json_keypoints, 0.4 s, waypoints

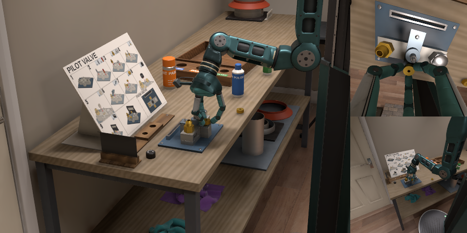R 363 -96 919, 0 0 -100, -88 -48 0, 24, tips 0 -21 151, 18 10 151, -18 10 151. Base. Camera 1010 1365 1636, -32 -86 -40, -93 36 -3
{"arm": {"points": [363.0, -95.4, 1038.9, 382.4, -85.0, 918.9, 343.4, -106.1, 919.0], "thumb": [0.0, -20.8, 150.6], "index": [17.7, 10.2, 150.8], "middle": [-17.5, 10.1, 151.2]}, "base": [0.0, 0.0, 0.000]}

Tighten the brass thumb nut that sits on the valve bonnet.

{"arm": {"points": [362.8, -96.3, 1039.3, 372.5, -89.5, 919.3, 353.0, -103.0, 919.3], "thumb": [0.0, 3.6, 136.8], "index": [-12.6, -8.0, 127.9], "middle": [13.8, -8.5, 127.8]}}
